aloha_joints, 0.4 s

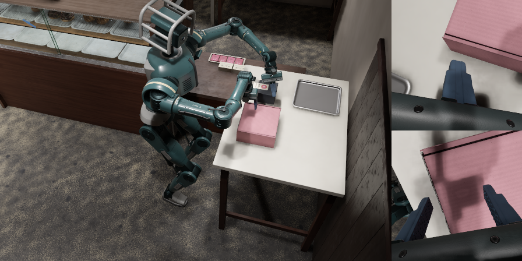R joints 86 7 -90 93 -102 88 -4, 431 55 922, 15 2 -99, 99 1 15, 72. L joints 85 53 -94 94 -78 48 -51, 553 176 932, 31 -53 -79, -95 -16 -26, 0. Torso joints 378. Base. Camera 590 -1287 2300, -21 61 -76, 96 29 -4
[1.490, 0.929, -1.636, 1.637, -1.361, 0.831, -0.888, 0.00, 1.502, 0.119, -1.574, 1.616, -1.784, 1.536, -0.076, 0.66, 0.378, 0.000, 0.000, 0.000]

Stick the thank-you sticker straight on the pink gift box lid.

[1.571, 1.171, -1.747, 2.071, -1.910, 0.869, -0.512, 0.44, 1.473, 0.400, -1.462, 1.676, -1.713, 1.431, -0.214, 0.17, 0.378, 0.000, 0.000, 0.000]
